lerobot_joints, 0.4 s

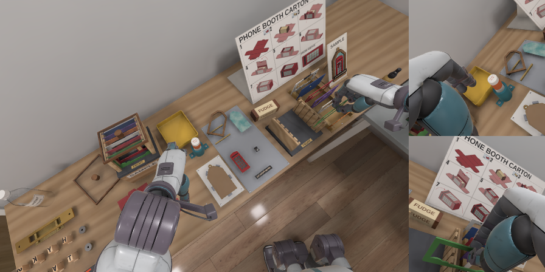R joints 125 47 -70 134 61 -89 70, 626 -58 204, 12 5 -99, 96 23 13, 0, tips 21 50 153, 25 67 154, 8 54 81. L joints 21 71 58 135 84 -101 29, 469 475 240, 0 0 -100, -100 0 0, 119, tips 21 14 152, 30 -130 154, 6 -130 154. Torso joints 281. Base. Camera 346 375 790, 39 4 -92, -13 -99 -10
{"right_j1.pos": 124.7, "right_j2.pos": 47.4, "right_j3.pos": -69.5, "right_j4.pos": 134.4, "right_j5.pos": 61.3, "right_j6.pos": -89.1, "right_j7.pos": 70.0, "right_grip.pos": 0, "right_thumb_x.pos": 21.5, "right_thumb_y.pos": 49.7, "right_thumb_z.pos": 152.6, "right_index_x.pos": 25.3, "right_index_y.pos": 66.6, "right_index_z.pos": 154.4, "right_middle_x.pos": 8.5, "right_middle_y.pos": 54.3, "right_middle_z.pos": 80.7, "left_j1.pos": 20.6, "left_j2.pos": 71.0, "left_j3.pos": 57.9, "left_j4.pos": 135.0, "left_j5.pos": 84.5, "left_j6.pos": -100.8, "left_j7.pos": 28.7, "left_grip.pos": 100, "left_thumb_x.pos": 21.4, "left_thumb_y.pos": 13.5, "left_thumb_z.pos": 151.9, "left_index_x.pos": 29.9, "left_index_y.pos": -129.6, "left_index_z.pos": 153.6, "left_middle_x.pos": 5.8, "left_middle_y.pos": -130.1, "left_middle_z.pos": 154.5, "t1.pos": 280.7, "forward.pos": 0.0, "left.pos": 0.0, "turn_left.pos": 0.0}

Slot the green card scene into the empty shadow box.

{"right_j1.pos": 125.6, "right_j2.pos": 40.1, "right_j3.pos": -71.3, "right_j4.pos": 136.7, "right_j5.pos": 59.6, "right_j6.pos": -94.1, "right_j7.pos": 77.9, "right_grip.pos": 0, "right_thumb_x.pos": 23.2, "right_thumb_y.pos": 59.4, "right_thumb_z.pos": 148.9, "right_index_x.pos": 26.8, "right_index_y.pos": 56.8, "right_index_z.pos": 150.7, "right_middle_x.pos": 8.4, "right_middle_y.pos": 55.3, "right_middle_z.pos": 79.3, "left_j1.pos": 20.6, "left_j2.pos": 71.1, "left_j3.pos": 57.9, "left_j4.pos": 135.0, "left_j5.pos": 84.6, "left_j6.pos": -100.8, "left_j7.pos": 28.9, "left_grip.pos": 100, "left_thumb_x.pos": 21.4, "left_thumb_y.pos": 13.5, "left_thumb_z.pos": 151.9, "left_index_x.pos": 29.9, "left_index_y.pos": -129.6, "left_index_z.pos": 153.6, "left_middle_x.pos": 5.8, "left_middle_y.pos": -130.1, "left_middle_z.pos": 154.5, "t1.pos": 280.1, "forward.pos": 0.1, "left.pos": 0.2, "turn_left.pos": 0.0}
